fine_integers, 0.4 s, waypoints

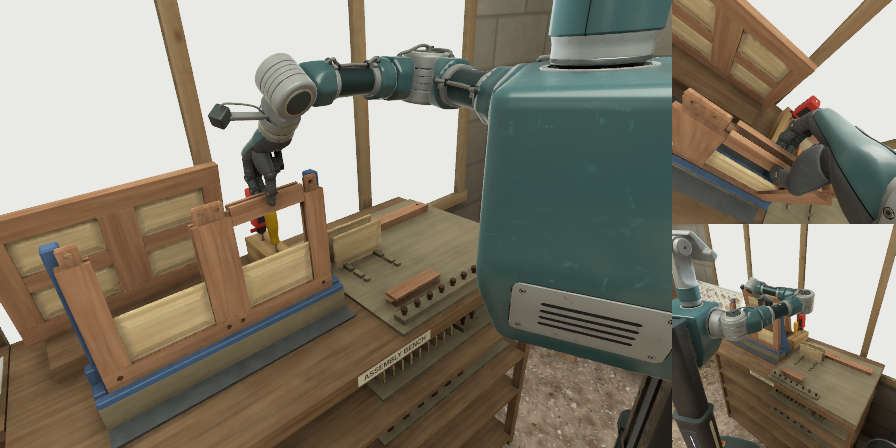R 531 -126 313, -1 -1 -100, 92 -40 0, 19, tips 15 29 125, 23 63 125, 6 63 125, -11 43 56, -22 41 51. Base. Camera 69 388 567, 47 -77 -43, -87 -49 -8
53057,-12647,31326,26256,17183,-209,1885,1483,2904,12450,2317,6311,12533,637,6266,12488,-1050,4251,5597,-2193,4150,5080,0,0,0

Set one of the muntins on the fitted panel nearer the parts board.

52851,-12607,26661,26299,17198,-118,430,1600,4750,11869,2295,5519,12233,581,5202,12022,-1026,4238,5613,-2151,4148,5074,3,0,0
